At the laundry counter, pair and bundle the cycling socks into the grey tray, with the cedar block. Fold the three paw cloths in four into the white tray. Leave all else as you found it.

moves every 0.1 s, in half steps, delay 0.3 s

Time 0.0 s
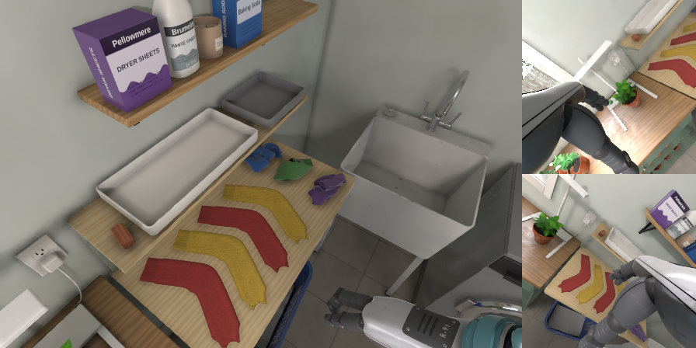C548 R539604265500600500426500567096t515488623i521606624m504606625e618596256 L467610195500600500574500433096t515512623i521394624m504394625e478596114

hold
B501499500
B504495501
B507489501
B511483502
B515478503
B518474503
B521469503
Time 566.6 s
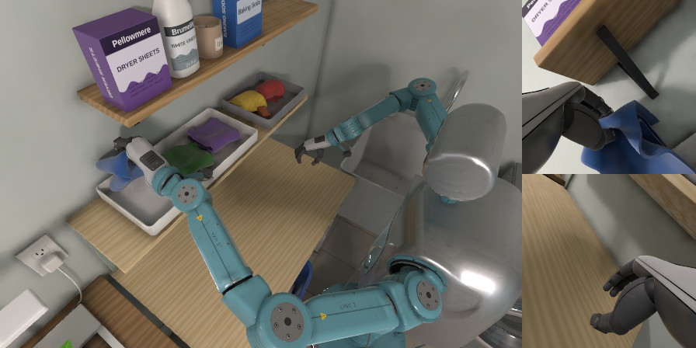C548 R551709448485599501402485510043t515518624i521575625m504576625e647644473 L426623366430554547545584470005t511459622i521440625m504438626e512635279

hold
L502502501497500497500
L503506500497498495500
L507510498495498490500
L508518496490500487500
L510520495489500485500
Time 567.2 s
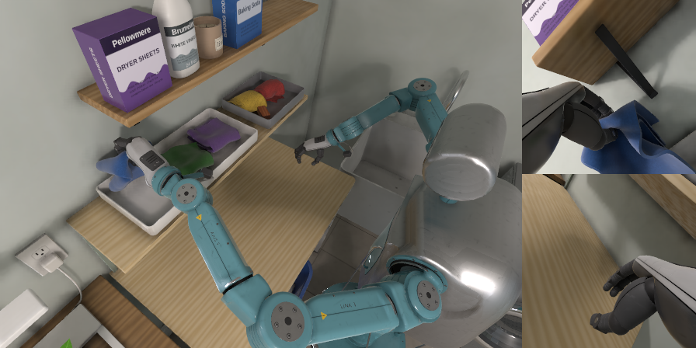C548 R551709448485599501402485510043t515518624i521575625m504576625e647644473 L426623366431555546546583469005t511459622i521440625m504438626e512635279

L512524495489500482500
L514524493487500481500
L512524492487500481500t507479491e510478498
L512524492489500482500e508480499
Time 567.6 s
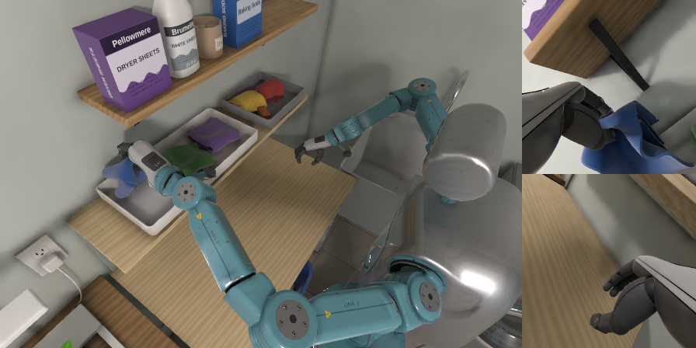C548 R551709448485599501402485510043t515518624i521575625m504576625e647644473 L428627365437565542554576464005t511460622i521441625m504438626e513632278

L512524492489500482500
L513524490489500482500
L513524490489500482500
L512524492489500482500
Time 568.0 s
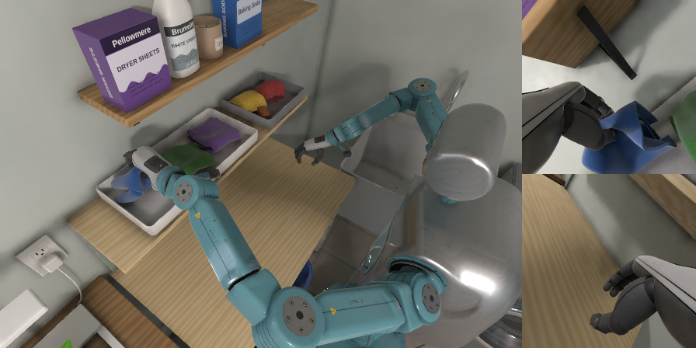C548 R552709448485599501402485510043t515518624i521575625m504576625e647644473 L431633363446576536564565458005t511460623i521441625m504439626e515627278

L512524492489500482500
L512524492487500481500
L512522492487500481500
L511522493487500481500
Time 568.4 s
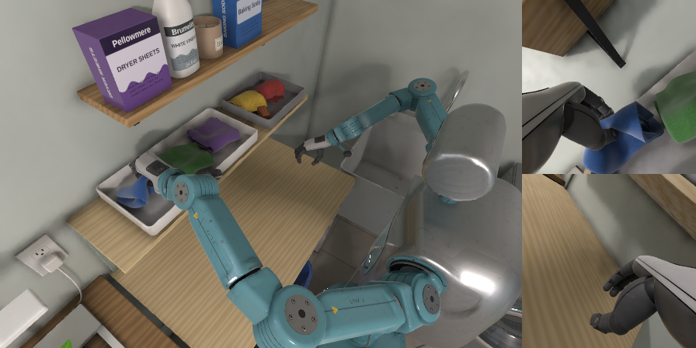C548 R551709448485599502402485510043t515518624i521575625m504576625e647644473 L434639361457585529571552453006t511461623i521441625m504439626e515626278

L511524493487500481500
L511522493487500481500
L510518495489500482500
L505512497492498488500
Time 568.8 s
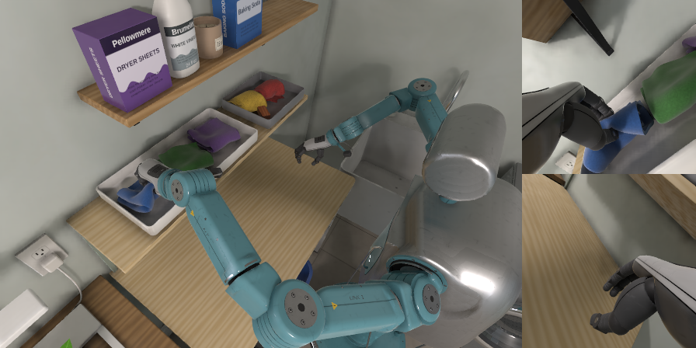C548 R552709448485599502402485510043t515518624i521575625m504576625e647644473 L437644359469593521577537448006t511461623i521442624m504439625e515625280

L503508497495498493500
L501504498
hold
hold
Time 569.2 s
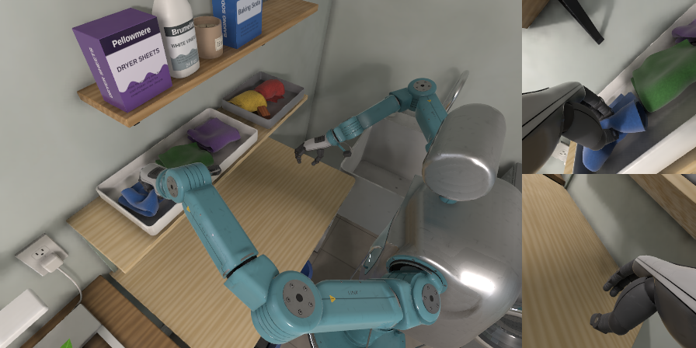C548 R551709448485599501402485510043t515518624i521575625m504576625e647644473 L440648357479597514581525447006t511461623i521442624m504440625e514625283

L497504500498500496500
L496506499495502493500
L496506502494502492500t506484494i499510496m500508497
L496506502494500492500t505497499i500502499m500502499
L495506503495500490500t504509501i500493501m500495500
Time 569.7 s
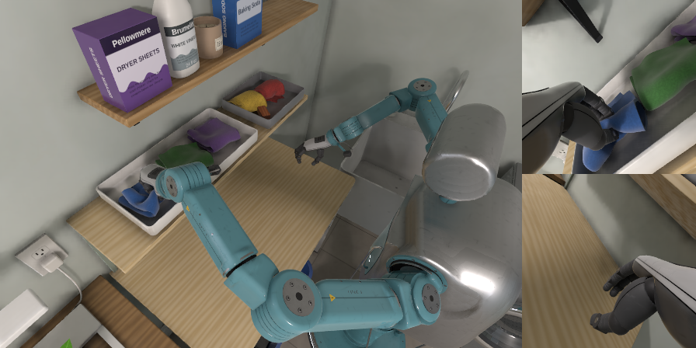C548 R552709448485599502402485510043t515518624i521575625m504576625e647644473 L439648357481597513581523446005t511461623i521442624m504440625e514625284

L493504505495500490500t504506501i500496501m500498500
L490502505495500493500t503511501i500491501m500493500
L493502505495500493500t502507501i500495501m500496501
L495500503495500493500t501509500i500489500m500490500
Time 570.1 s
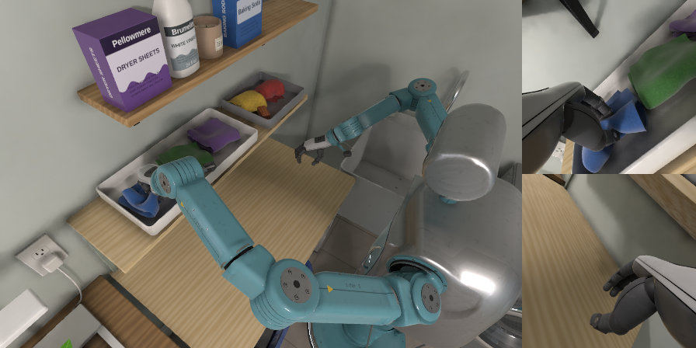C548 R552709448485599502402485510043t515518624i521575625m504576625e647644473 L439649357487599509582516445011t513465624i521440624m504439625e513625289

L496500505t500501499i500494500m500495500
L497498503t499505500i499489500m500490500
L498494499498498499500t499506500i499489500m500489500
Li499490500m500490500
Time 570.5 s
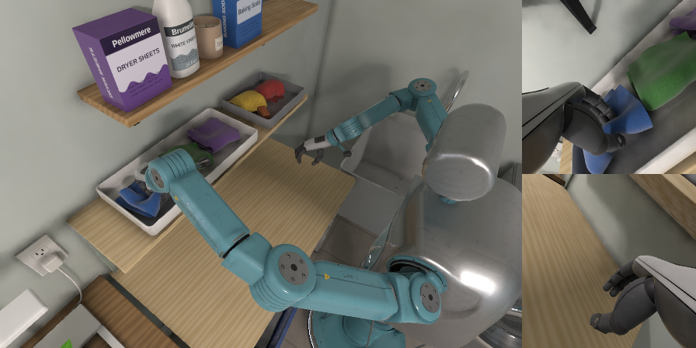C548 R552709448485599502402485510043t515518624i521575625m504576625e647644473 L438649358492600506582509444028t516475625i521432625m504432625e513625296

L499498502500500500500i500495500m500496500
Lt500501500i501503500m500503500
L500500500i501506500m500505500
hold
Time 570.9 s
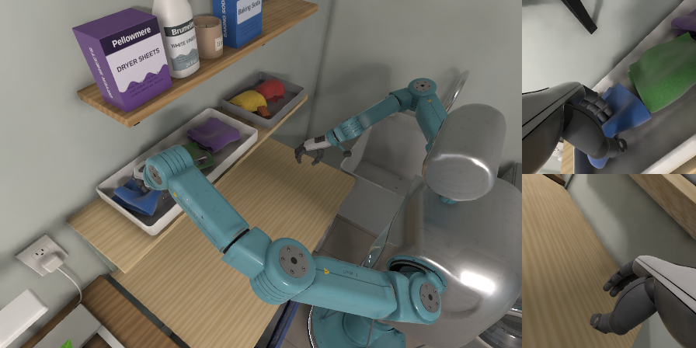C548 R552709448485599502402485510043t515518624i521575625m504576625e647644473 L438649358493600505583508445046t515481624i520419625m504420625e513624298

hold
Lt500498500
Lt501493499i500503500m500501500
L500498500t501492499i500504500m500502500
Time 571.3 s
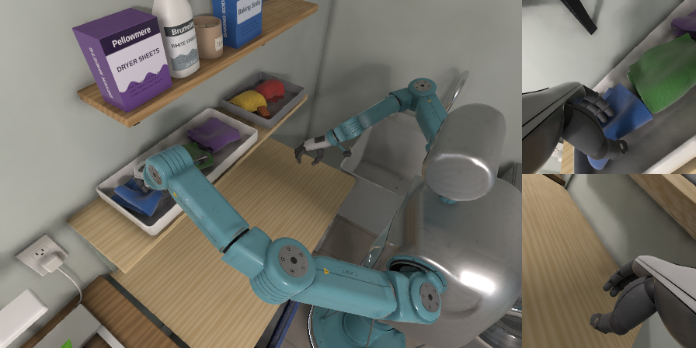C548 R551709448485599501402485510043t515518624i521575625m504576625e647644473 L437648358493600505583508445044t515482624i521423625m504423625e513624298

L501494498
L504488498500500503500t500498500m500502500
L505480497502500504500i500501500m500502500
L508474494503500505500t499507501i500497500m500499500e508484481
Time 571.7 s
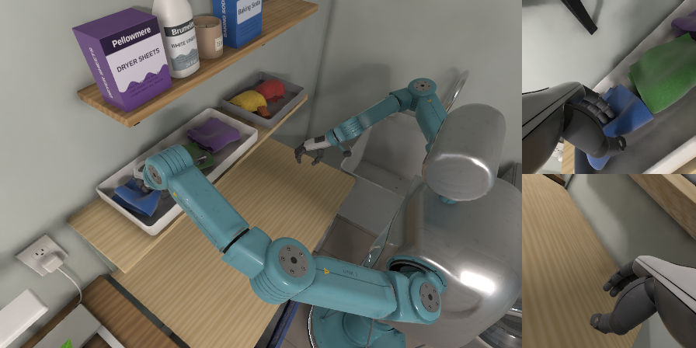C548 R551709448485599501402485510043t515518624i521575625m504576625e647644473 L437648358493600505583508445035t516476624i521427625m504425625e513624298

L511470493505500507500
L511476493505500507500
Lt500503500
hold
